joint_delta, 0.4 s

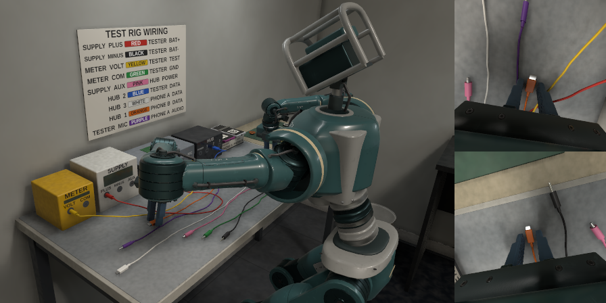R joints 87 69 -91 121 -99 95 -38, 378 -322 14, 0 -17 -99, -100 1 0, 23. L joints 114 69 -121 121 -95 85 -46, 382 337 15, 2 17 -98, 99 -12 0, 27. Torso joints 267. Base. Camera -303 977 611, 53 -76 -38, -81 -58 4

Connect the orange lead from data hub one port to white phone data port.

R497501497500496495500499 L502501504503506501503500 B500500500
